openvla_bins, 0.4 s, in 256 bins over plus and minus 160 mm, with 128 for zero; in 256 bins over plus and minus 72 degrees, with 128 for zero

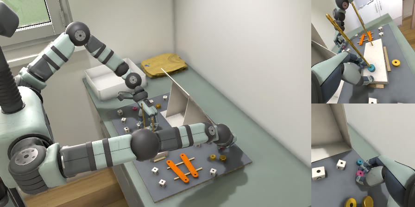R 256 166 1187, -13 65 75, 76 -43 50, 13, tips 13 28 104, 20 54 105, 4 54 105, -9 34 53. L -38 99 1267, -11 93 35, -84 -28 47, 33, tips 13 -17 105, 20 -61 105, 5 -63 105, -8 -34 55. Base. Camera 1629, -7 -81 -58

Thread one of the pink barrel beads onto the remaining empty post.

107 104 110 128 124 126 0 127 121 131 129 132 129 129 132 130 128 128 126 140 92 159 122 107 116 106 128 128 128 128 128 128 128 131 128 128 129 128 128 128 128
